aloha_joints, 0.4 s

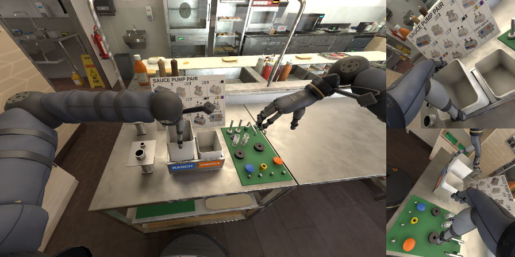R joints 86 63 -70 92 122 -89 -60, 487 -285 233, 0 0 -100, -5 100 0, 96, tips 15 -12 123, 21 106 124, 4 106 125, -13 107 122, -28 104 102. L joints 95 33 -86 125 60 -99 98, 472 76 199, 1 -1 -100, -99 -17 0, 96, tips 16 19 119, 21 -113 120, 4 -112 122, -12 -111 119, -28 -105 102. Torso joints 648. Base. Camera 131 4 562, 71 4 -71, 5 -100 0
[1.653, 0.569, -1.499, 2.173, 1.049, -1.731, 1.715, 1.00, 0.016, 0.019, 0.119, 0.021, -0.113, 0.120, 0.004, -0.112, 0.122, -0.012, -0.111, 0.119, -0.028, -0.105, 0.102, 1.497, 1.105, -1.225, 1.604, 2.124, -1.548, -1.053, 1.00, 0.015, -0.012, 0.123, 0.021, 0.106, 0.124, 0.004, 0.106, 0.125, -0.013, 0.107, 0.122, -0.028, 0.104, 0.102, 0.648, 0.000, 0.000, 0.000]

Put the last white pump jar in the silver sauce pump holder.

[1.667, 0.571, -1.481, 2.176, 1.066, -1.742, 1.710, 1.00, 0.011, 0.011, 0.121, 0.021, -0.103, 0.123, 0.004, -0.105, 0.124, -0.011, -0.104, 0.121, -0.028, -0.105, 0.102, 1.498, 1.104, -1.225, 1.603, 2.124, -1.549, -1.053, 1.00, 0.015, -0.012, 0.123, 0.021, 0.106, 0.124, 0.004, 0.106, 0.125, -0.013, 0.107, 0.122, -0.028, 0.104, 0.102, 0.648, 0.000, 0.000, 0.000]
